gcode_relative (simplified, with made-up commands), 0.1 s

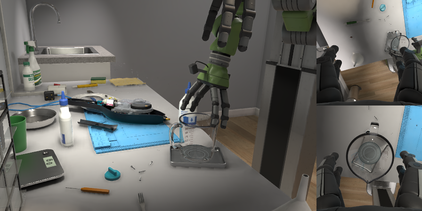R 499 238 142, 27 2 -96, 11 -99 1, 126, tips 18 -74 147, 18 74 146, -18 74 147, -18 -74 146. L 578 420 371, 16 -6 -98, -34 -94 0, 126, tips 18 74 147, 18 -74 147, -18 -74 147, -18 74 147. Camera 893 879 403, -35 -89 -30, -93 36 2

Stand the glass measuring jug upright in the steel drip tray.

T1 G91 G1 X-2.5 Y-0.5 Z16.0
